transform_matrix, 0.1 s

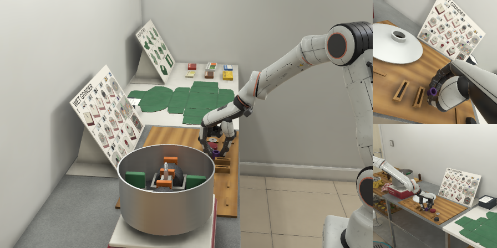R 569 -358 815, 0 0 -100, 100 1 0, 20, tips 21 43 177, 34 86 178, 9 83 178, -14 58 94, -30 55 84. Base. Camera 264 991 1541, 27 -87 -41, -95 -30 1
matrix: -0.009 1.000 -0.003 0.569 1.000 0.009 -0.002 -0.358 -0.002 -0.003 -1.000 0.815; gripper: 0.020; thumb: 0.021 0.043 0.177; index: 0.034 0.086 0.178; middle: 0.009 0.083 0.178; ring: -0.014 0.058 0.094; little: -0.030 0.055 0.084
base: 0.000 0.000 0.000

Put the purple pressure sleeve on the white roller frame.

gripper: 0.003; thumb: 0.022 0.054 0.175; index: 0.033 0.079 0.177; middle: 0.009 0.083 0.177; ring: -0.014 0.058 0.091; little: -0.030 0.056 0.081
